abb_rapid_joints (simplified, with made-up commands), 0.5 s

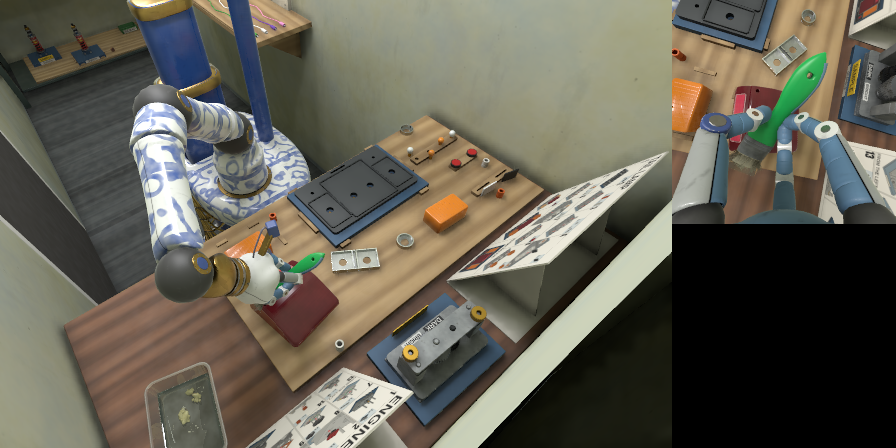R joints 49 40 32 68 14 94 -8, 521 -131 924, -5 62 -79, 96 -18 -20, 9, tips 0 -24 145, 4 5 145, -6 4 144. Torso joints 364. Base. Camera 882 -289 1574, -49 37 -79, 63 78 -2
MoveAbsJ [49.2,40.2,32.2,68.2,14.0,93.5,-7.6], v10, fine, tool0;
g_MoveTo 9.0;
Set_thumb [0.0,-24.4,145.4];
Set_index [3.6,4.8,145.1];
Set_middle [-5.7,4.4,144.4];
Set_torso [364.1];
Set_base [0.0,0.0,0.0];

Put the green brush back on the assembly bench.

MoveAbsJ [58.6,30.9,30.7,77.3,1.9,93.7,-28.6], v300, fine, tool0;
g_MoveTo 38.5;
Set_thumb [0.0,11.2,123.8];
Set_index [-32.2,-19.0,103.2];
Set_middle [29.7,-17.3,105.1];
Set_base [0.0,0.1,0.0];
